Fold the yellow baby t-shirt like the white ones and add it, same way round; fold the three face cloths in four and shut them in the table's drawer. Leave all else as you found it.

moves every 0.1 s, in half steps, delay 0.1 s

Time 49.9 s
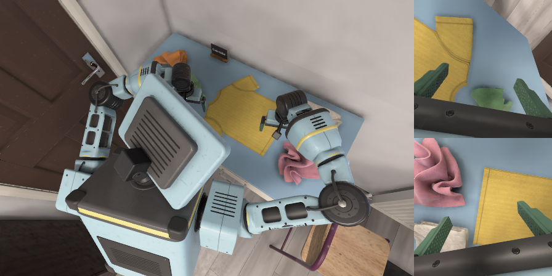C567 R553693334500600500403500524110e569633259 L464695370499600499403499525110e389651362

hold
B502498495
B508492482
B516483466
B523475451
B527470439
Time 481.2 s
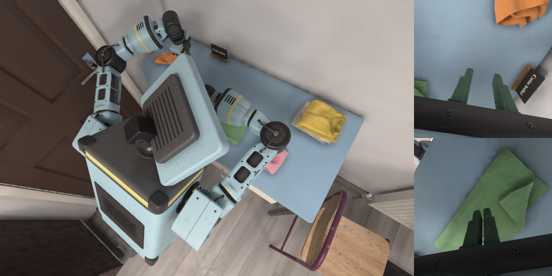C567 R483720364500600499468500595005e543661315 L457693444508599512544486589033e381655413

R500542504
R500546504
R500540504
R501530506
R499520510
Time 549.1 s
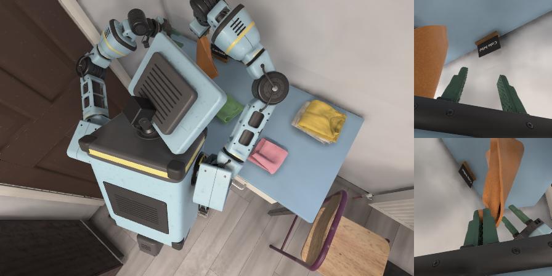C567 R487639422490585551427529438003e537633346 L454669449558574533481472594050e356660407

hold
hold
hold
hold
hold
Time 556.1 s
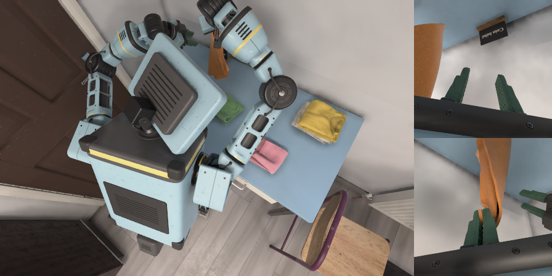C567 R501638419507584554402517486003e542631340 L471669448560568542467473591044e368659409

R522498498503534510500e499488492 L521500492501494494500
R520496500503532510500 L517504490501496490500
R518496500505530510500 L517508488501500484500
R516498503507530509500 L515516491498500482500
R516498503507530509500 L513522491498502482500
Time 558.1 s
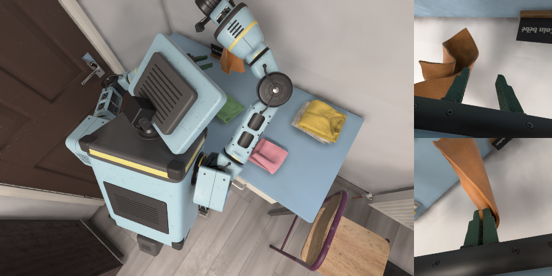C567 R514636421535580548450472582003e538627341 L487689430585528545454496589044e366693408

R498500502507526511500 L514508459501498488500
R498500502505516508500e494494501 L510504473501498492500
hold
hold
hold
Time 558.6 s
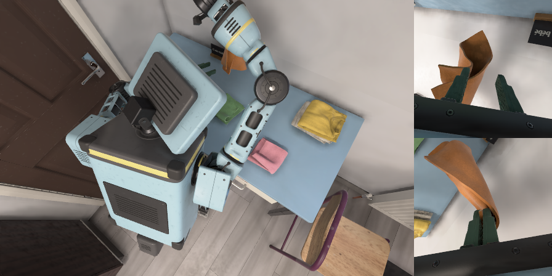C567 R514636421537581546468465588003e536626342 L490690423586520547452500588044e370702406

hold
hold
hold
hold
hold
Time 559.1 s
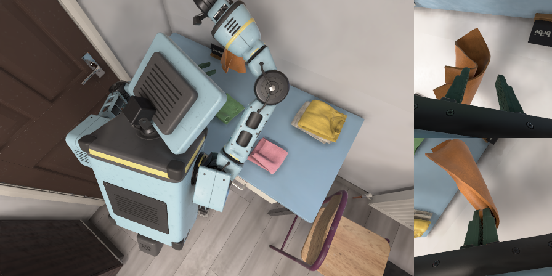C567 R514636421537581546468465588003e536626342 L490690423586520547452500588044e370702406

hold
hold
hold
hold
hold
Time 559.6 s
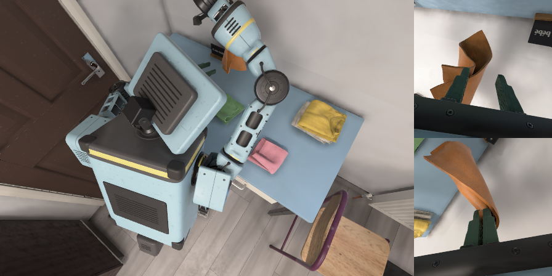C567 R514636421537581546468465588003e536626342 L490690423586520547452500588044e370702406

hold
hold
hold
hold
hold
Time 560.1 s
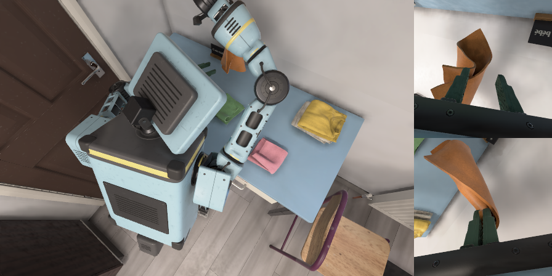C567 R514636421537581546468465588003e536626342 L490690423586520547452500588044e370702406

hold
hold
hold
hold
hold
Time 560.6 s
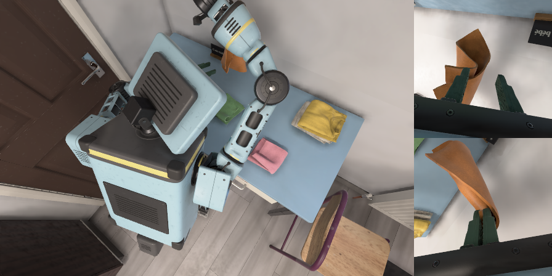C567 R514636421537581546468465588003e536626342 L490690423586520547452500588044e370702406

hold
hold
hold
hold
hold
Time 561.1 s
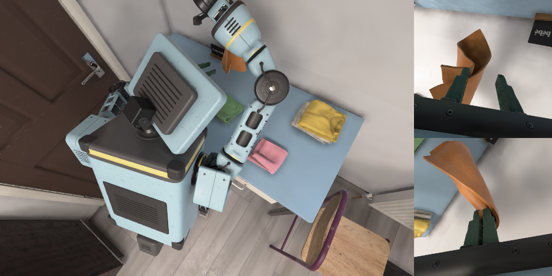C567 R514636421537581546468465588003e536626342 L490690423586520547452500588044e370702406

hold
hold
hold
hold
hold
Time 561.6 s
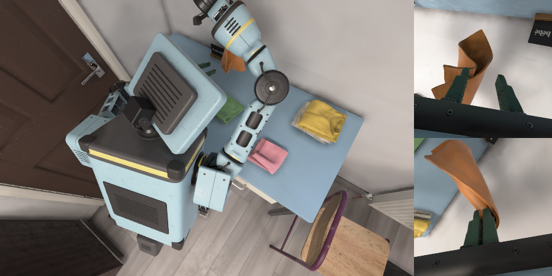C567 R514636421537581546468465588003e536626342 L490690423586520547452500588044e370702406

hold
hold
hold
hold
hold
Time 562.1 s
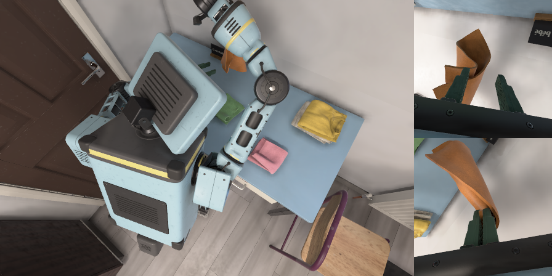C567 R514636421537581546468465588003e536626342 L490690423586520547452500588044e370702406

hold
hold
hold
hold
hold
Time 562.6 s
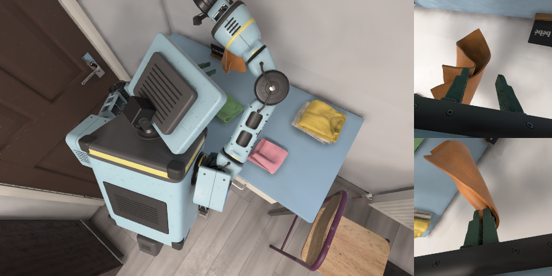C567 R514636421537581546468465588003e536626342 L490690423586520547452500588044e370702406

hold
hold
hold
hold
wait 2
L496490482498492502500e512494503
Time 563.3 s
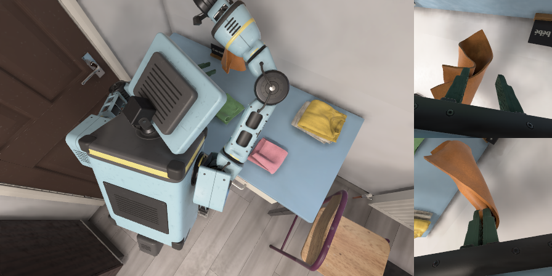C567 R514636421537581546468465588003e536626342 L490690423586520547452500588044e370702406

L495482466498484502500e530494503
L497476462498480502500
L501476466498478502500
L505476469498478502500
L510478473496480502500
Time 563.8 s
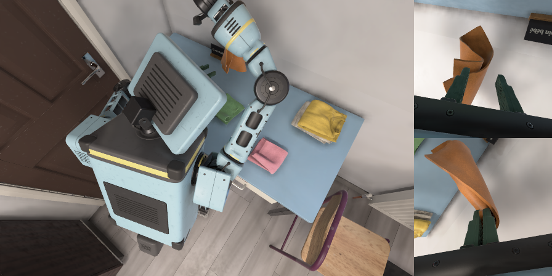C567 R514636421537581546468465588003e536626342 L489686415579522558441500581044e378701406

L516478480496480502500
L521478484496480504497
L524478482496480504500
L524478480496480502500
L526478480496480502500e569468486
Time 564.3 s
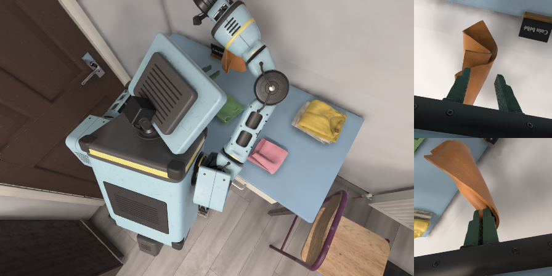C567 R514636422537581546468465588003e536626342 L494680410566526571427500568041e396696405

L526478480496480502500
L528478477496480504500
L528480477496482504500
L519486486498488502500
L506496495
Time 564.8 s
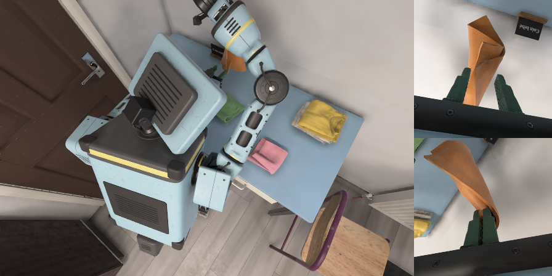C567 R514636421537581546468465588003e536627342 L501674404551531580416500554041e415688399

hold
hold
hold
hold
hold
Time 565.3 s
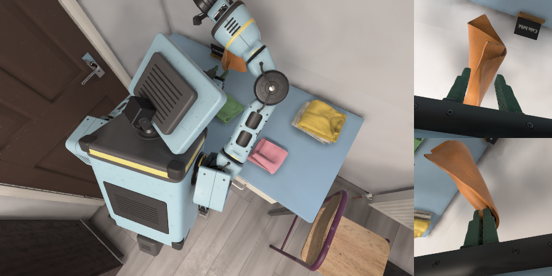C567 R514636421537581546468465588003e536627342 L502673404549531581414500552041e416688398

hold
hold
hold
hold
hold
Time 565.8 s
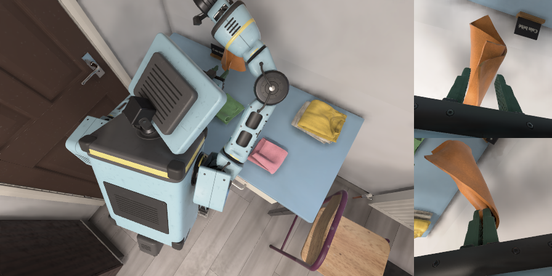C567 R514636421537581546468465588003e536627342 L502673404549531581415500552041e416688398

hold
hold
hold
hold
hold
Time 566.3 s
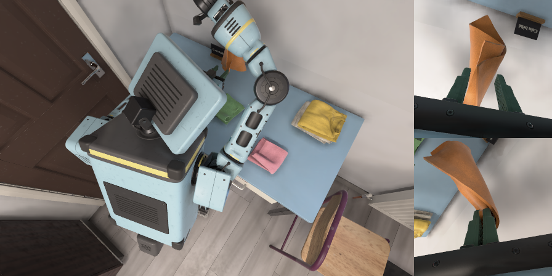C567 R514636421537581546468465588003e536627342 L502673404549531581415500552041e416688398

hold
hold
hold
hold
hold
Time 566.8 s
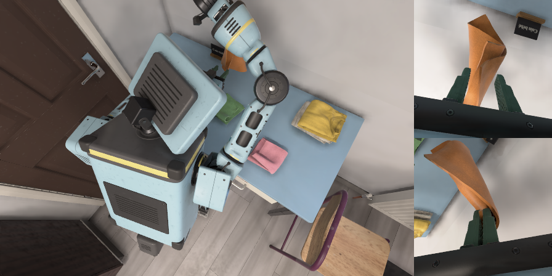C567 R514636421537581546468465588003e536627342 L502673404549531581415500552041e416688398

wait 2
L511502515500500500497
L521504532
L523506534
L519506528
L514502519
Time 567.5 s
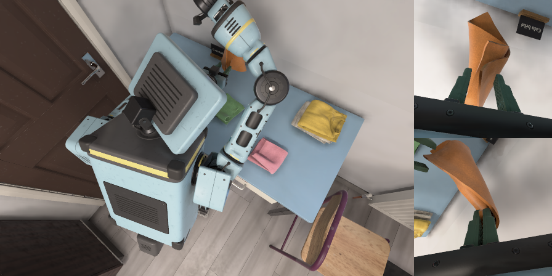C567 R514636422537581546468465588003e536627342 L506674409549531581414500552038e417688398

L509500511
L504500504500502500497
hold
hold
L500500500500500500496
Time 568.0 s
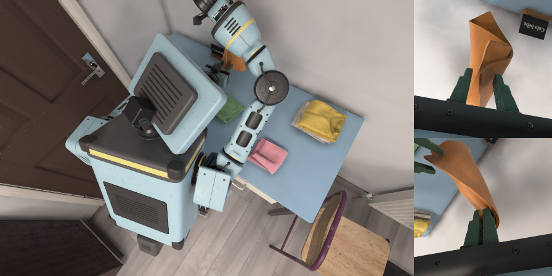C567 R514636421537581546468465588003e536627342 L507674412550531581415500552035e417688398

hold
hold
hold
hold
hold
L500500500500500500496
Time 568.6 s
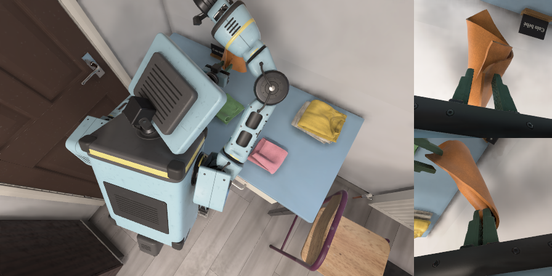C567 R514636421537581546468465588003e536627342 L507674412550531581415500552031e417688398

hold
L500500500500500500496
L500500500500500500496
L500500500500500500496
L500500500500500500496
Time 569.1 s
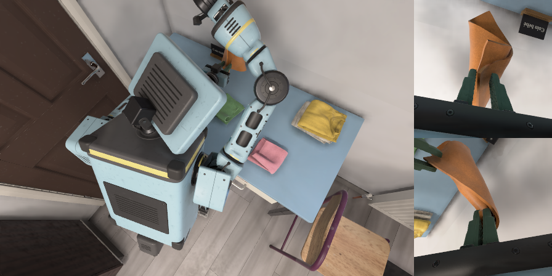C567 R514636421537581546468465588003e536627342 L507674412550531581415500552021e417688398

L500500500500500500496
L500500500500500500496
L500500500500500500496
L500500500500500500496
L500500500500500500497
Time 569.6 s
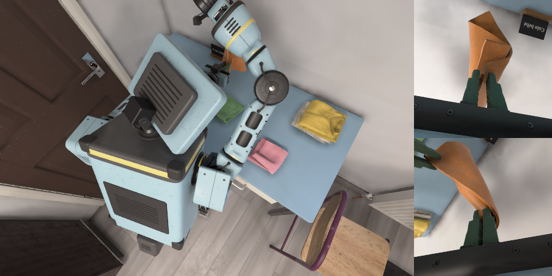C567 R514636421537581546468465588003e536627342 L507674412550531581415500552011e417688398

L500500500500500500497
hold
L500500500500500500497
hold
hold
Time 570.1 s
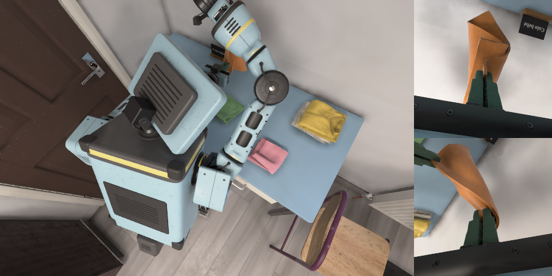C567 R514636421537581546468465588003e536627342 L507674412550531581415500552003e417688398

hold
hold
L500500500500500500506
hold
hold
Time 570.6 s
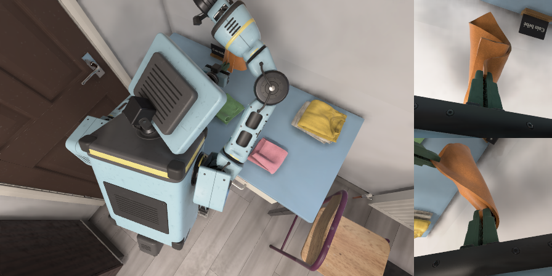C567 R514636421537581546468465588003e536627342 L507674412550531581415500552003e417688398

hold
hold
hold
hold
hold
R502500496495490494500 L483500514501506506500e473494516
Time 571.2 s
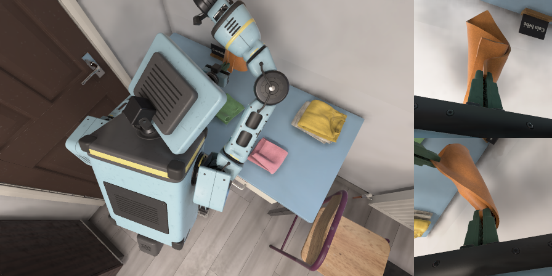C567 R514636421537581546468465588003e536627342 L507674412550531581415500552003e417688398

R501500492491480489500 L464500527499514514500e448492529
R499500492489474487500 L457500532497518516500e437494532
R497500492489474489500 L458498530497518516500
R497502492489474489500 L460498528500518518500
R497502492489474487500 L460496528500518518500
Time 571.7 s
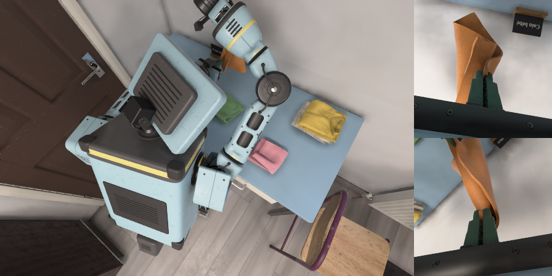C567 R514637420536581546450475583003e538626340 L499674418555537575422491562003e405687404

R497502492489474487500 L460496528498518518500
R495502494489472487500 L460494528498518518500
R493502495489472487500 L462490527502516518500
R492504495489474489500 L462484527504514520500
R490504497489474489500 L462478525504514520500
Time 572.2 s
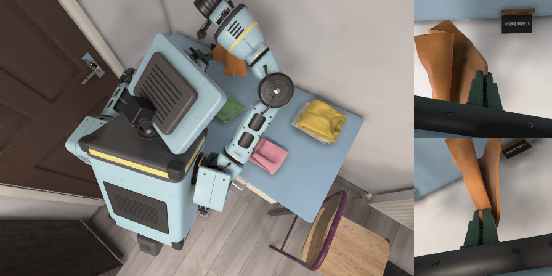C567 R513637418534582547429490569003e539627340 L488673425559548565436480574003e391684408

R488506499489472489500e500496496 L462474523502514520500
R484508499491472489500 L462472523504514520500
R482508500491474489500 L462472523504512522500
R482510502489474487500 L462472523504512520500
R482510502489474487500 L464474523504512520500e474466502
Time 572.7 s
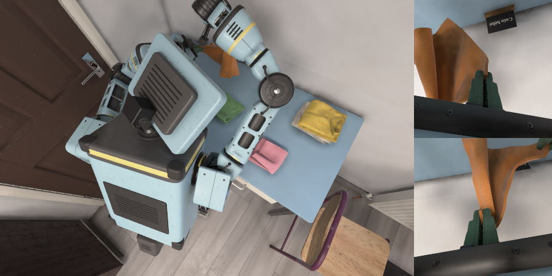C567 R509639417531583547413504550003e539627340 L478666432557557559451466580003e383676410

R484512501491472489500 L464482523504512520500e470466501
R484512499491472489500 L466488521504514522500e476476500
R484512499489472487500 L468494519504516520500e478486500
R482514500485470485500 L467500517504518520500
R482512500483470485500 L468498519504518520500
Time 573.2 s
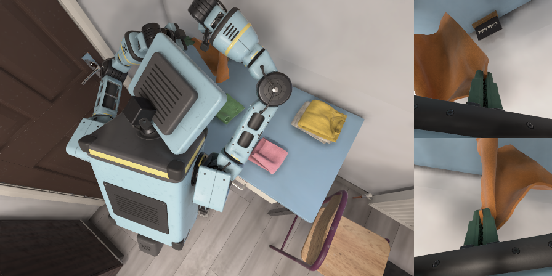C567 R505642418528584546405519525003e538628341 L469662437553565554469456584003e376669410

R484516497483470485500 L469502517502518520500
R484518497485470485500 L469500517502520520500
R484520499485470485500 L469502515502520520500
R482520500485470485500 L469502515504518520500
R482522498485470485500 L469502515504518520500
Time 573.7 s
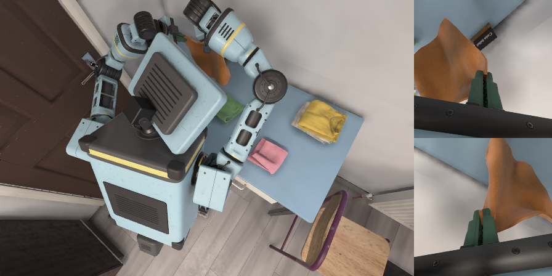C567 R500647417528587541406533494003e535629344 L460662442550574546493451587003e371666410

R482522498485470485500 L471500515502518520500
R484524497485470485500e489500507 L471500513502520520500
R482526500485470485500 L471502513504520520500
R482526500485470485500 L469502513504518520500
R482526500483470485500 L471500513502518518500
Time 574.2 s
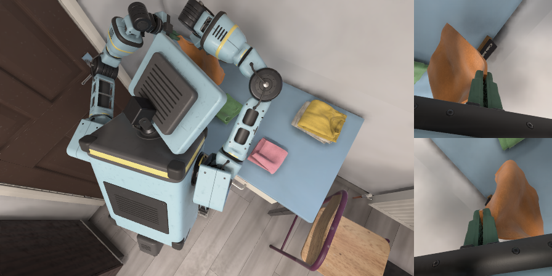C567 R496653417529588537417542463003e533630347 L452662445543581539518449584003e368664410

R482528498483470485500 L473502512502518520500
R480530498485470485500 L475504510504518520500
R480530500485470485500 L475502508504520520500
R482532500485470485500 L473500508502520520500
R482530500485472485500 L475500508502518518500
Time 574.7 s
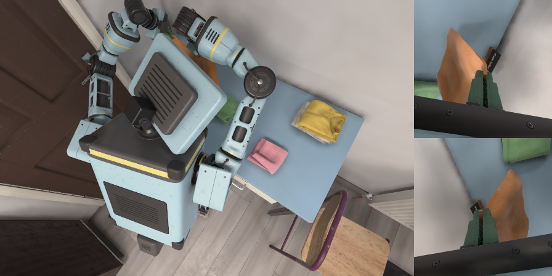C567 R490661417532589532438545436003e529632351 L445663448535587535541453578003e367661409

R488518499491482491500 L486502505503510512500
hold
hold
R500500500
hold
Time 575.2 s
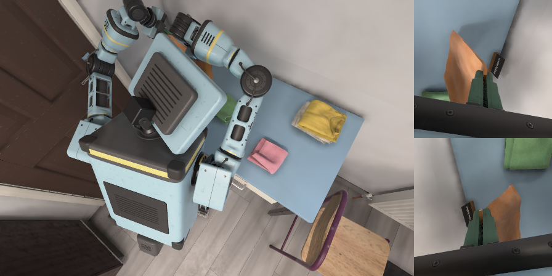C567 R488665416534589530450544425003e528634352 L441663450530590533551456574003e367659409

hold
hold
hold
hold
hold
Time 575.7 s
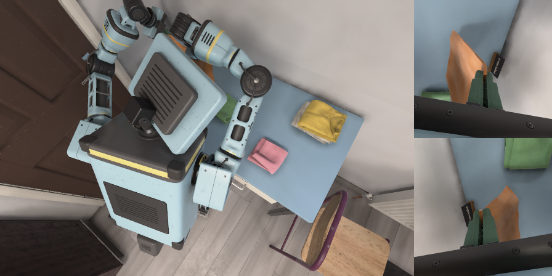C567 R488665416533589530450544425003e528634352 L441663450530589533551456574003e367659409

hold
hold
hold
hold
hold
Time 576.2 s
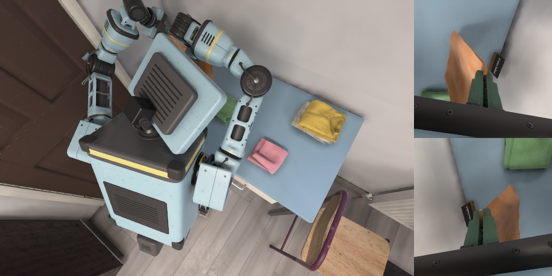C567 R488665416533589530450544425003e528634352 L441663450530589533551456574003e367659409

hold
hold
hold
hold
hold
